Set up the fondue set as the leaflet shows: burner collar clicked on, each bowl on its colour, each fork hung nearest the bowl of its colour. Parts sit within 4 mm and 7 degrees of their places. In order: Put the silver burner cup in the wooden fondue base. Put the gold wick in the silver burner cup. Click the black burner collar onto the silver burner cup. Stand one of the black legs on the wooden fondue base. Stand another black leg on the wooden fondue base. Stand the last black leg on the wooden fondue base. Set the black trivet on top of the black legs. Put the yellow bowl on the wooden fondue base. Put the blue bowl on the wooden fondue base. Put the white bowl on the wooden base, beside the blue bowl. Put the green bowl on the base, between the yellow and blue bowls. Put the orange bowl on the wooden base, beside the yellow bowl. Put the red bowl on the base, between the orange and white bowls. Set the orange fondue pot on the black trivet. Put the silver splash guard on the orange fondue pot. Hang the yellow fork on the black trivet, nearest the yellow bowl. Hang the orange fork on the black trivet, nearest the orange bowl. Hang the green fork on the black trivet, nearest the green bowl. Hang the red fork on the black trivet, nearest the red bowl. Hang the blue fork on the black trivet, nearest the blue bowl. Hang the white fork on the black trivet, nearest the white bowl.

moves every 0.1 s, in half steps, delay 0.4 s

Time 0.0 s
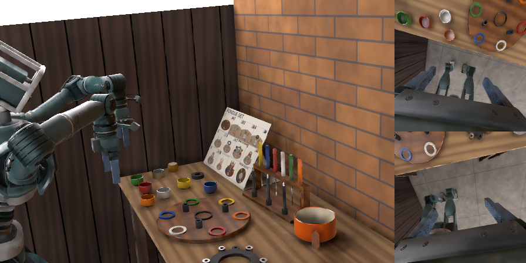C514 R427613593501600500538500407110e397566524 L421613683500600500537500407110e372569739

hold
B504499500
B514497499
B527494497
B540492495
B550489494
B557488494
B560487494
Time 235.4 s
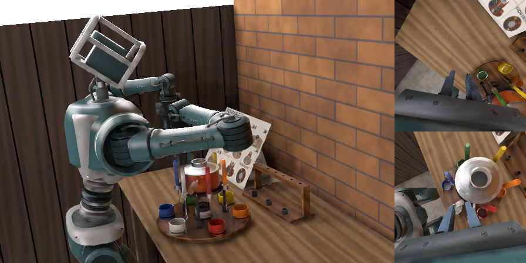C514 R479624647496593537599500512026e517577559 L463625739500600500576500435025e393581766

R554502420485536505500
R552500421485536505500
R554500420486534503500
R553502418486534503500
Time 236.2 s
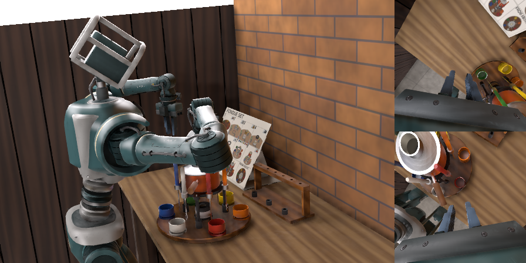C514 R502623612503598519592505461026e497581527 L463625739500600500576500435025e393581766

R550500423486534503500
R541502435488528503500
R531502454490520502500
R515500476494510501500
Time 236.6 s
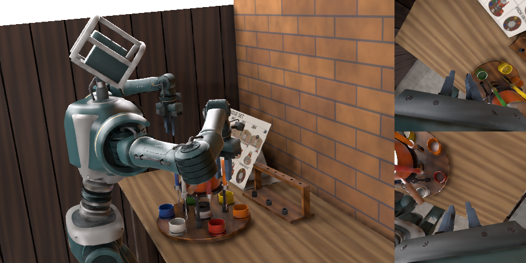C514 R513624595502600508578503438026e489584519 L463625739500600500576500435025e393581766

R505500493498504500500
hold
hold
hold
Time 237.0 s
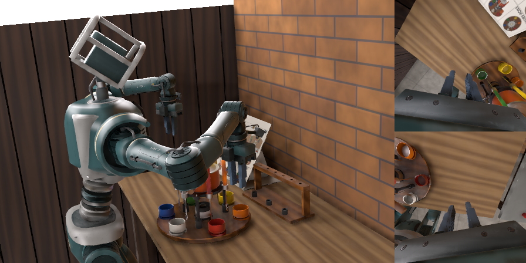C514 R520624582500600500565500424026e486585517 L463625739500600500576500435025e393581766

hold
R500498502
hold
R500500502
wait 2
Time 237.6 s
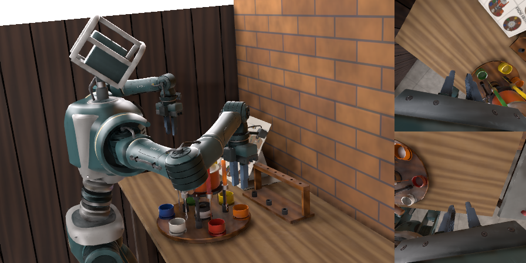C514 R521624582500600500565500424026e486585517 L463625739500600500576500435025e393581766

hold
hold
hold
hold
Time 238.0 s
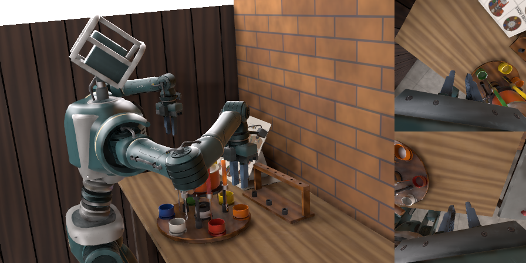C514 R521624582500600500565500424026e487585517 L463625739500600500576500435025e393581766

hold
hold
hold
hold
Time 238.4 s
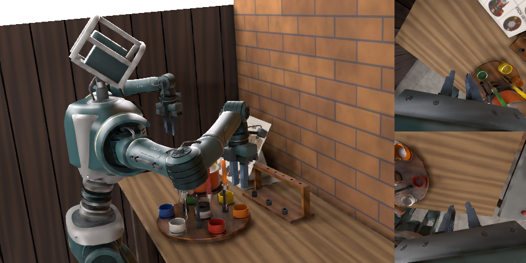C514 R521624582500600500565500424026e487585517 L463625739500600500576500435025e393581766

done
